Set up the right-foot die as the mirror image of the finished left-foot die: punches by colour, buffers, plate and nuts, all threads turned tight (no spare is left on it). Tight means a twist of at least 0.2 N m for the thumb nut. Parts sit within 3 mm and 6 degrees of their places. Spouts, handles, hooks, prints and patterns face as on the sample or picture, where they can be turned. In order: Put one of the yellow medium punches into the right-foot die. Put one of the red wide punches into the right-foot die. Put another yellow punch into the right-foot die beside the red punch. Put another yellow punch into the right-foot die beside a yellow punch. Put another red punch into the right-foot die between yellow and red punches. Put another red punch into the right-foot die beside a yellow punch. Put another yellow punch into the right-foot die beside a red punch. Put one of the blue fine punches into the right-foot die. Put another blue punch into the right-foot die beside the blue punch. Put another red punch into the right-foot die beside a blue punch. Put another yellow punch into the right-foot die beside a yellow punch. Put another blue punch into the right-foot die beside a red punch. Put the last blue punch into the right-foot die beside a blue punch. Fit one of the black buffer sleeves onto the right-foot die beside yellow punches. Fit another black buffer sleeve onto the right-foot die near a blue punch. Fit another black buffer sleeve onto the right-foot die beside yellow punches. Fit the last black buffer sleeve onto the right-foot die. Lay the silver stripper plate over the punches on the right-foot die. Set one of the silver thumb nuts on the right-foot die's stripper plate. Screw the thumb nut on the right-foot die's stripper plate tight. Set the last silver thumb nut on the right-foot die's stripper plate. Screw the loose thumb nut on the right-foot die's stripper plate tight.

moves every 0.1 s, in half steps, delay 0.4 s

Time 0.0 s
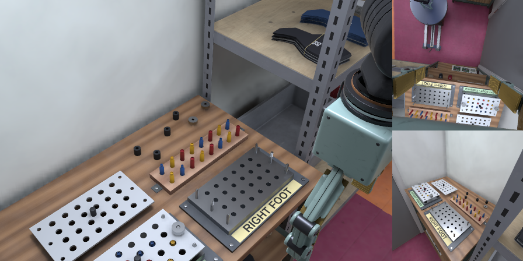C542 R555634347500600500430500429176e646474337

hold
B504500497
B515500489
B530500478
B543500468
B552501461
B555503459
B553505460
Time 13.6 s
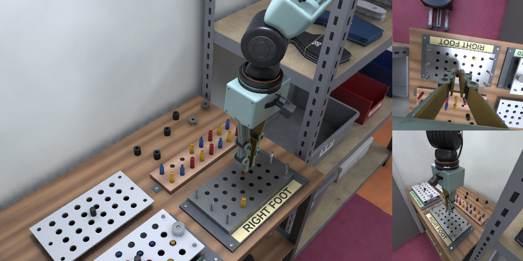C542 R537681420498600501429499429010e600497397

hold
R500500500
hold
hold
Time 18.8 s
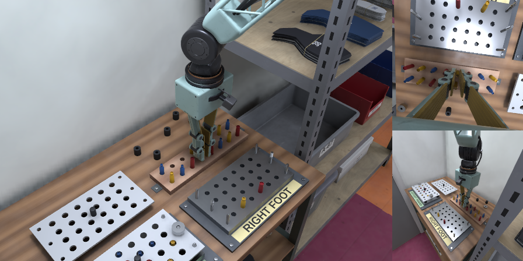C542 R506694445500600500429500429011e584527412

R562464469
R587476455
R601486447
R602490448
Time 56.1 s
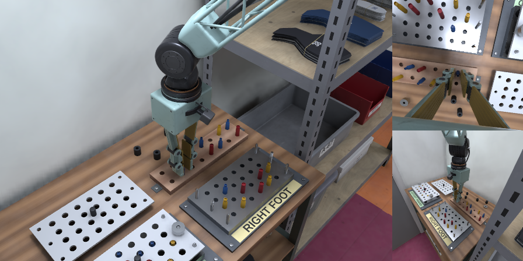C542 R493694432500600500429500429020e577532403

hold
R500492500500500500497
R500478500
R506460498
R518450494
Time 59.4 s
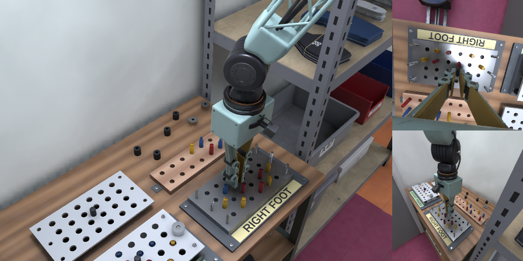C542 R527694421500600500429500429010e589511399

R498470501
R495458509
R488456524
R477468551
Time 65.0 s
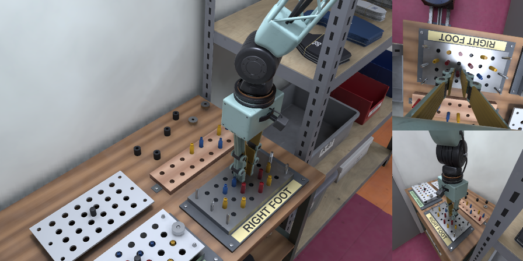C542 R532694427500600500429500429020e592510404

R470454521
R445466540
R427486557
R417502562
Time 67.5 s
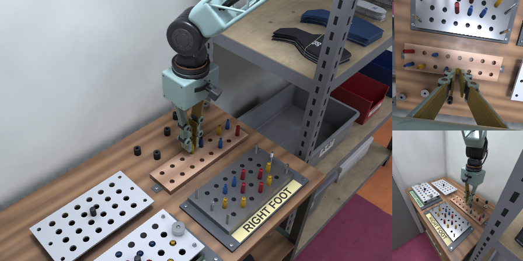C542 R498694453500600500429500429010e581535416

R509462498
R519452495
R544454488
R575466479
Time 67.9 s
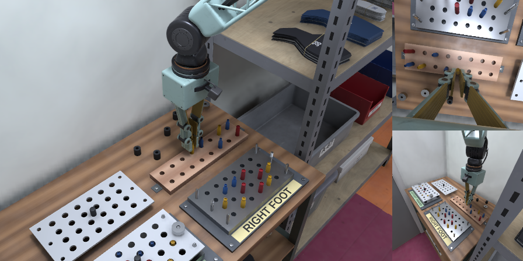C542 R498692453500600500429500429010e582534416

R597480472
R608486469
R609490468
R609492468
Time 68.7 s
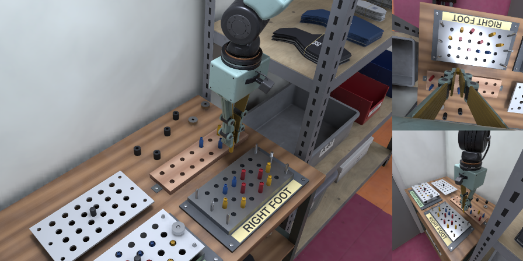C542 R533681443498600501429499429010e599505411

R509526498
R500514500
hold
hold
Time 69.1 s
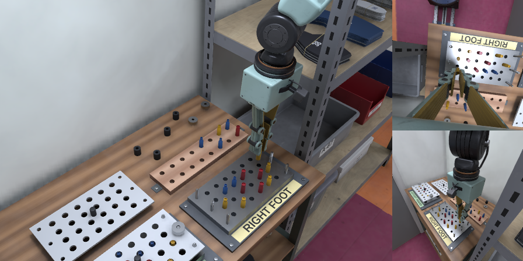C542 R544686440499600501429499429010e602502412

hold
R500508500
R500516500
R500522500
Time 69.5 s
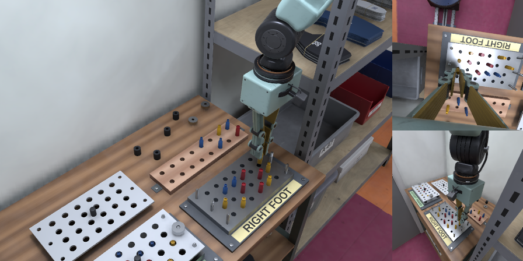C542 R543687440500600500429500429010e601503412

R500520500
R500520500
R500518500
hold
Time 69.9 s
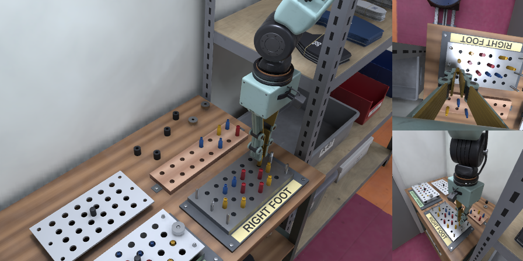C542 R543690440500600500429500429010e600505413

R500502500
hold
hold
R500502500500500500509
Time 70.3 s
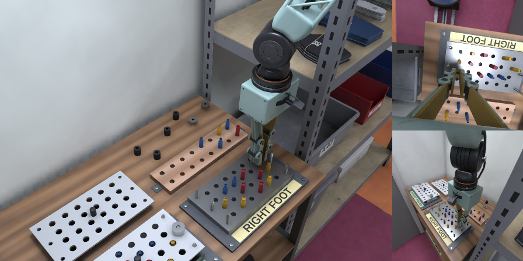C542 R543693440500600500429500429010e598508414

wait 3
R500498500
R500486500
R498472501
R491460505
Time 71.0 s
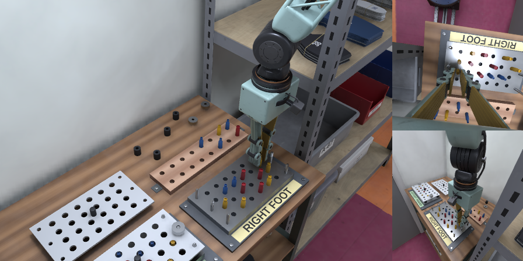C542 R543694441500600500429500429019e598508414

R479456509
R453466521
R426480535
R409496543
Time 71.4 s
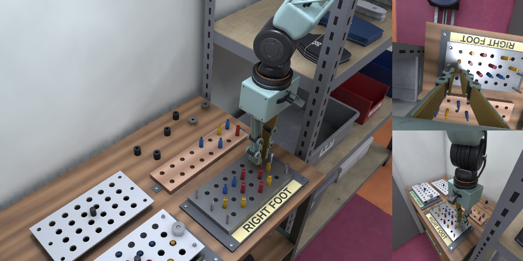C542 R543690441500600500429500429020e600504413

R406500545
R404502547
R406508545
R418518538
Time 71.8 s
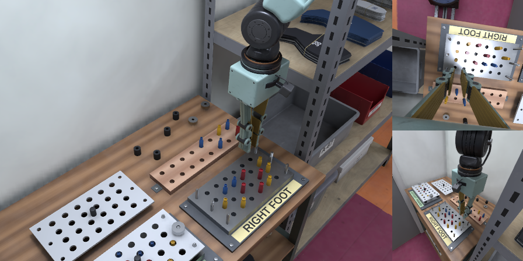C542 R531683446500600500429500429019e597509414

R437530529
R465538517
R487540505
R498536501
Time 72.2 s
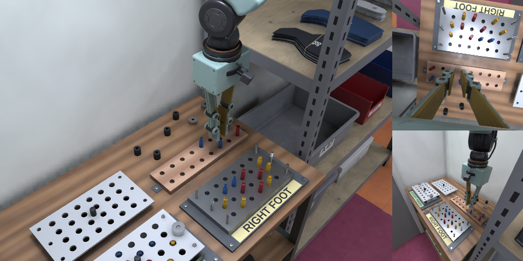C542 R510684456502600499429501429019e589523418

R500530500
R500518500
hold
hold
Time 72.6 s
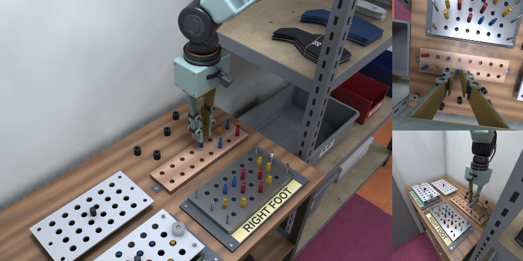C542 R505691458501600499429501429020e585531420

hold
R500500500500500500490
hold
R501500502
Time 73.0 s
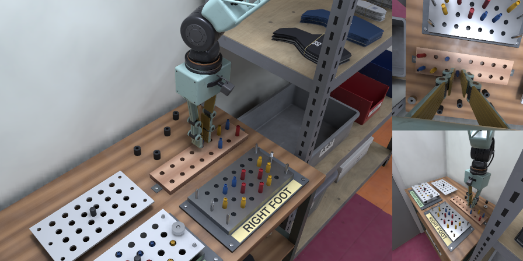C542 R505694458500600500429500429019e585531420

hold
R500500500500500500497
R500500500
R500498500
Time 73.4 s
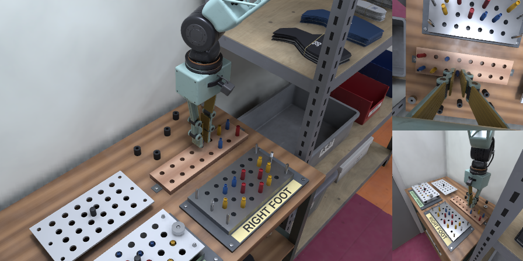C542 R505694459500600500429500429011e585531420

R500484500
R502468499
R508454491
R518454478
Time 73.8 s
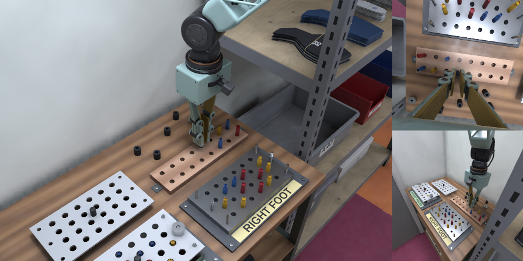C542 R505694459500600500429500429010e585531420

R537460453
R558470432
R567482420
R568490419
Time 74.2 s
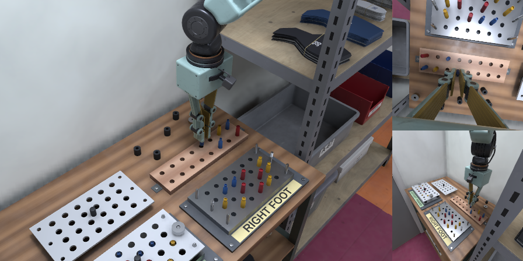C542 R507686457499600500429500429010e588524418

R560504428
R549516442
R527528466
R510530487
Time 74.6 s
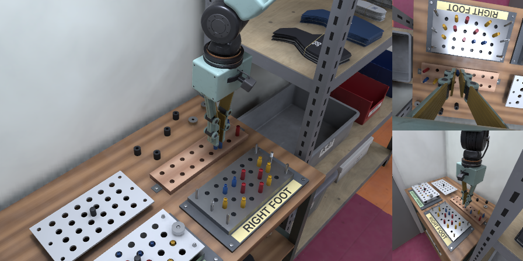C542 R519682443498600501429500429010e594509408

R500520500
hold
R500500500
hold
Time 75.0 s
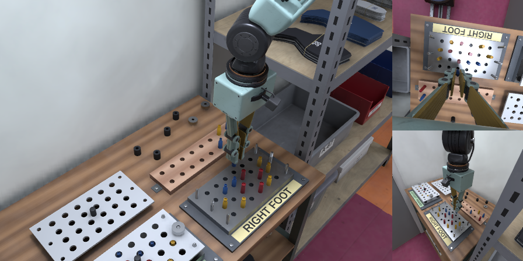C542 R527686432499600501429500429010e594508405

R500502500
R500508500
R501514502
R500520503
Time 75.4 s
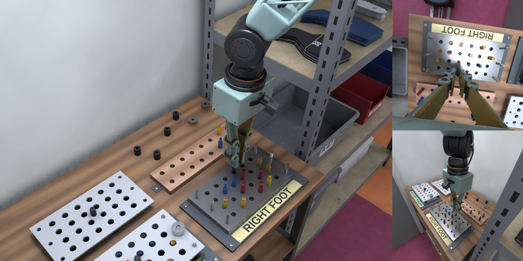C542 R527687432500600500429500429010e594509405

R498520501
R500522500
R502520499
R502510499
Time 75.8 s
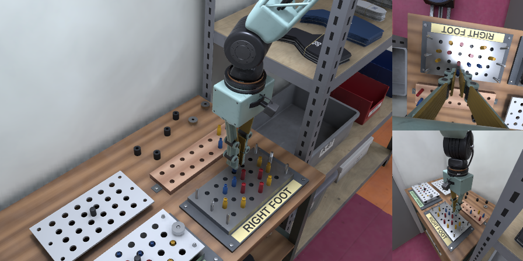C542 R527689433500600500429500429010e592510406

hold
hold
R500502500500500500509
hold
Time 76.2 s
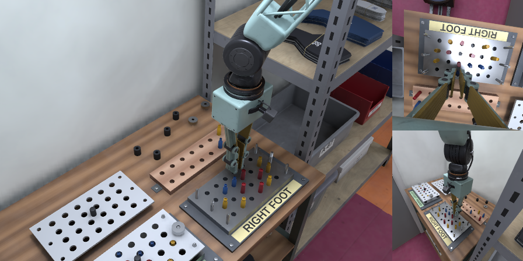C542 R527693433500600500429500429010e591513407

hold
hold
R500492500
R500480500
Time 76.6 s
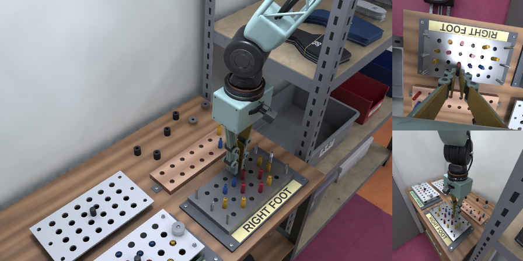C542 R527694433500600500429500429014e591513407

R498466504
R497458510
R492460529
R482470555
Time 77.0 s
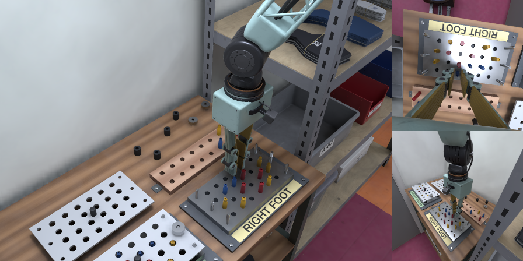C542 R527692433500600500429500429020e592512406

R475488578
R469502590
R472512585
R479524567
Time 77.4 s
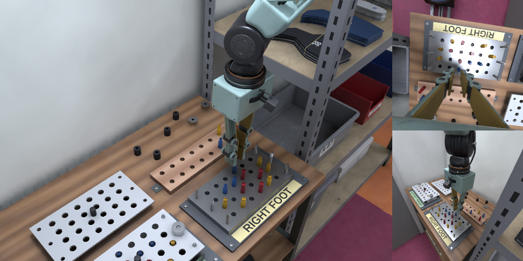C542 R525684439500600500429500429019e595508408

R486534541
R494538518
R498536504
R500532500
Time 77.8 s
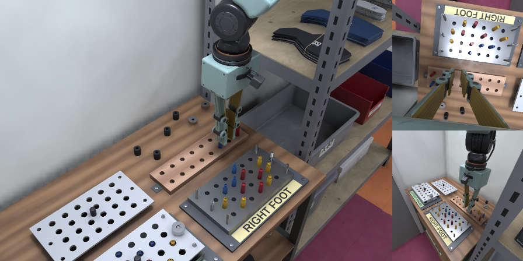C542 R520685454501600499429500429020e593517419

R500522500
hold
hold
hold
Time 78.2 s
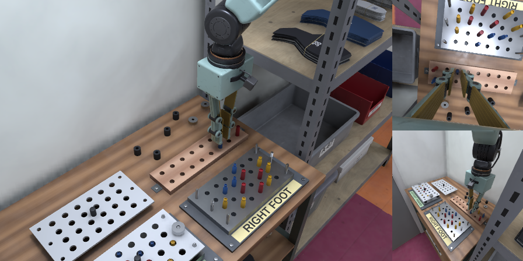C542 R519693458500600499429500429020e591523421

hold
R502500499500500500490
hold
R500500500
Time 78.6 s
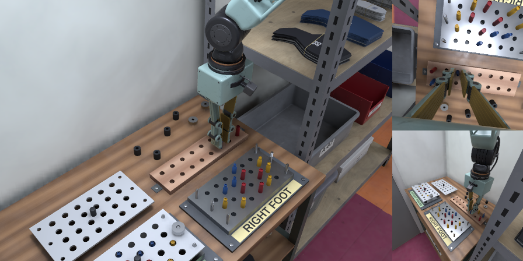C542 R519694458500600500429500429019e590523421

hold
R500500500500500500497
hold
hold
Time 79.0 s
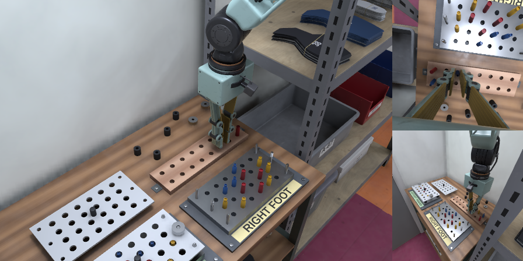C542 R519694458500600500429500429011e590523421

hold
R500492500
R500476500
R505460494
R512450483
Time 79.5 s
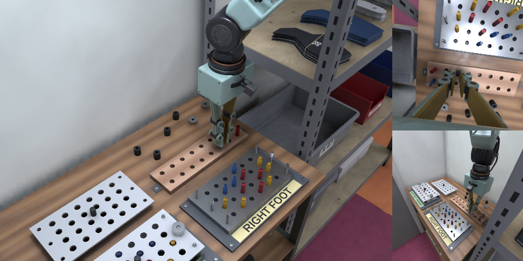C542 R519694458500600500429500429010e590523421

R528452461
R548462435
R558482422
R552502427
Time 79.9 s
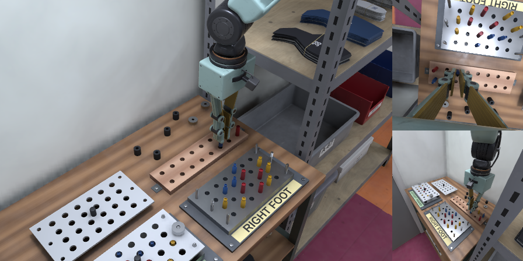C542 R521686456499600500429500429010e593517419

R536520449
R519530475
R505526494
R500514500
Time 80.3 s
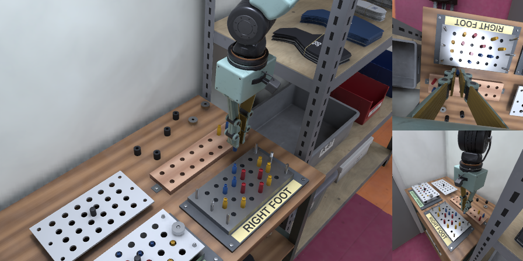C542 R531682442498600501429500429010e598505410

hold
hold
R500508500
R500516500
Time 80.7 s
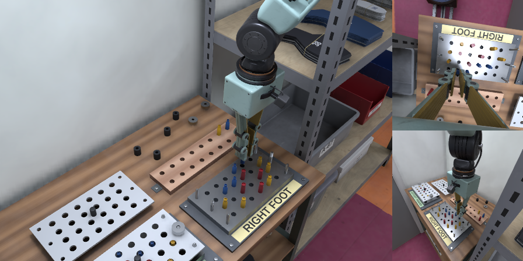C542 R533687439500600500429500429010e597507410

R500522500
R500522500
R500518500
R500516500
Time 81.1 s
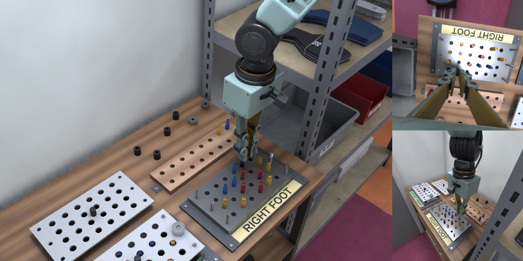C542 R533689439500600500429500429010e596508410

R500510500
hold
hold
R500502500500500500509
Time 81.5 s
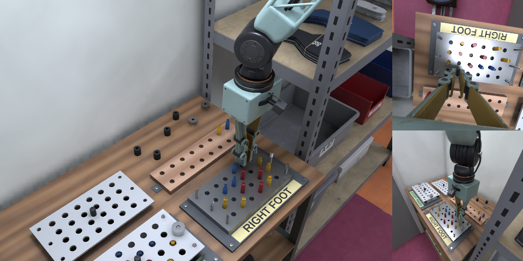C542 R533693439500600500429500429010e594511411

hold
hold
hold
R500496500
R500484500
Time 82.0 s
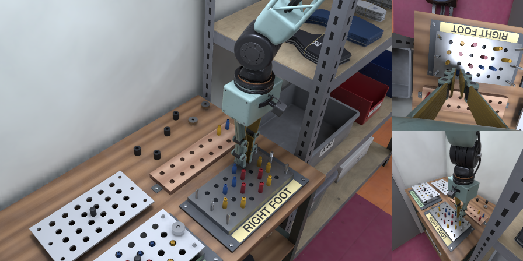C542 R533693439500600500429500429013e594511411

R497470500
R490456503
R477450506
R447464511
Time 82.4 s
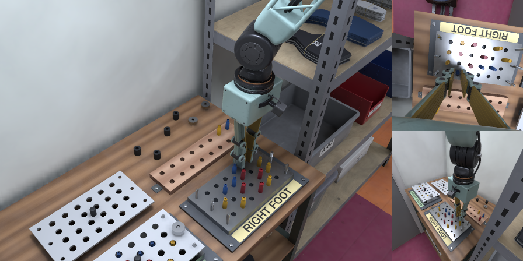C542 R533692439500600500429500429020e595510411

R418484516
R399504520
R393512522
R390516522
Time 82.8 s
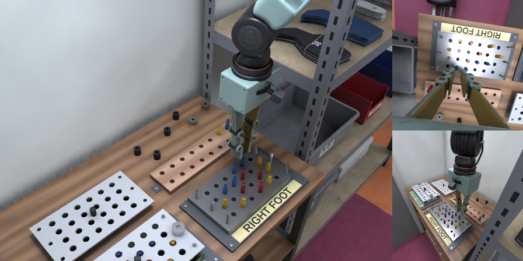C542 R528683440499600500429500429020e596507409

R392516521
R390516522
R392518521
R396524520
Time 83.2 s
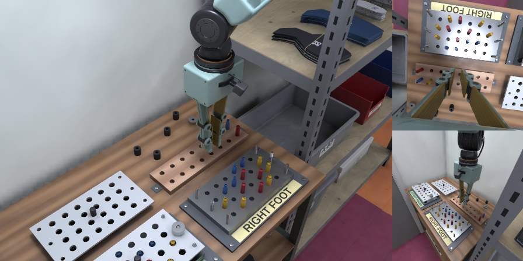C542 R506684444502600499429501429020e586522410

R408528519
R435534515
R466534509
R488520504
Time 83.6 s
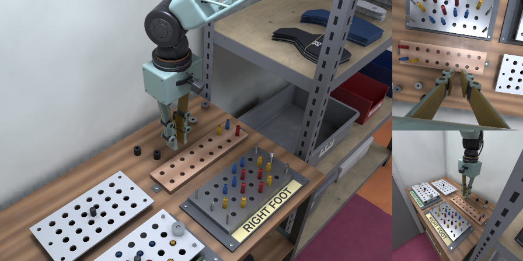C542 R481688449502600499429501429020e576542412

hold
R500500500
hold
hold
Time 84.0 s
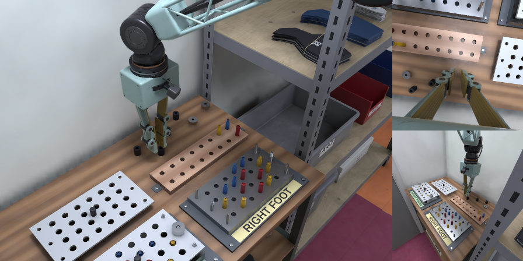C542 R474693451501600499429501429020e571555413

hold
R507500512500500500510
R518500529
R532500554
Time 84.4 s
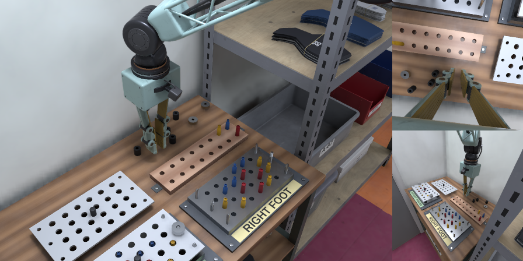C542 R474693451500600500429500429020e572553412

R542500566
R537500557
R525500539
R511500517
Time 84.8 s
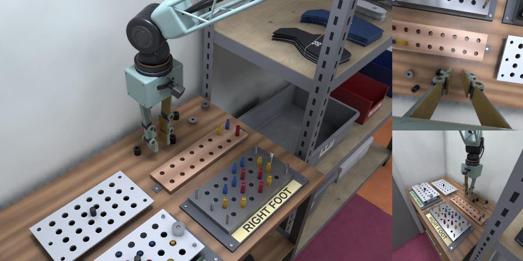C542 R479693459500600500429500429030e574552416

R503500508
hold
hold
R502500503
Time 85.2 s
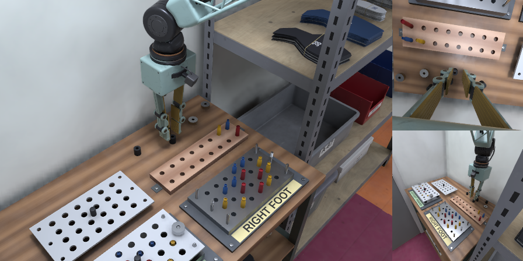C542 R484693466500600499429499429030e577550422

R506500508
hold
hold
hold
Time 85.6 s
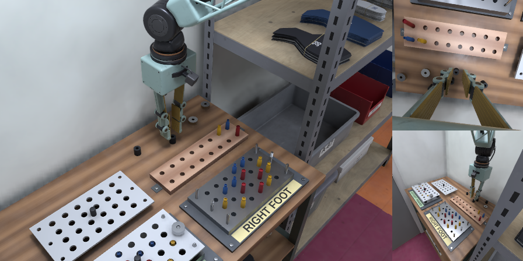C542 R484693466500600500429500429030e577550422

hold
R498508501
R500516500
R500524500
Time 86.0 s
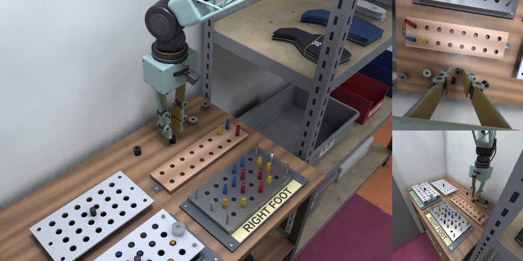C542 R485693467500600500429500429030e577550422

R500526500
R500524500
R500520500
R500510500
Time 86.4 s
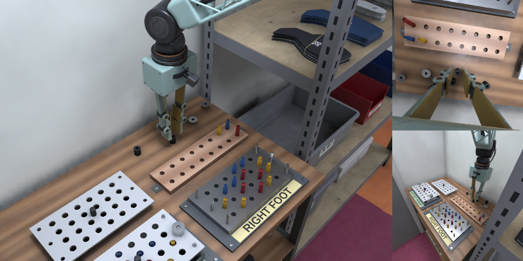C542 R484696467500600500429500429030e577552423

hold
hold
hold
R500500500500500500487
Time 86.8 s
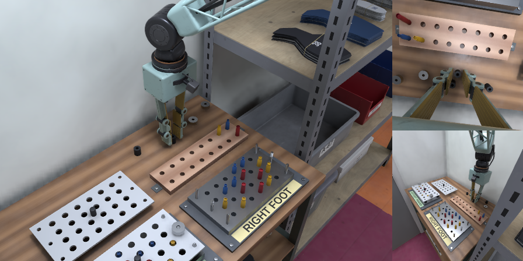C542 R484700467500600500429500429030e576555423

hold
hold
hold
hold
R500500500500500500496
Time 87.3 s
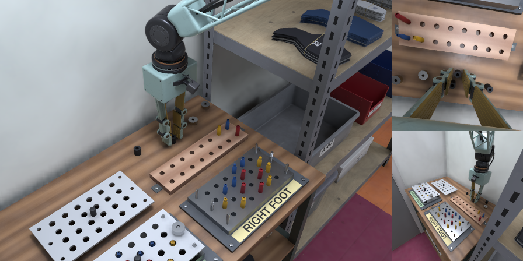C542 R484700467500600500429500429029e576555423

R502494499
R502480499
R506466485
R518458461
